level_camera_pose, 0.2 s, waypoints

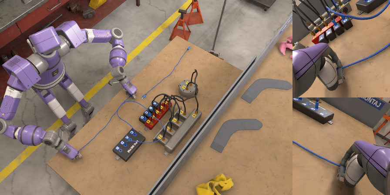R -466 1636 654, 11 99 13, 80 -1 -60, 0, tips 17 38 106, 19 53 107, 7 45 64, -10 42 56. L -150 1640 1073, 0 100 0, -82 0 58, 0, tips 17 -39 104, 19 -54 107, 6 -45 63, -10 -42 56. Base. Camera 1639, -2 84 55, 100 3 0
R383909414511599513580499440000t500500500i500500500m500500500r500500500 L463910518500600500418500558000t500500500i500500500m500500500r500500500 B500500500

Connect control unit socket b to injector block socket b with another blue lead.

Rt501511494i502489494m500500499 L463910518500600500418500558001t504481487i504519486
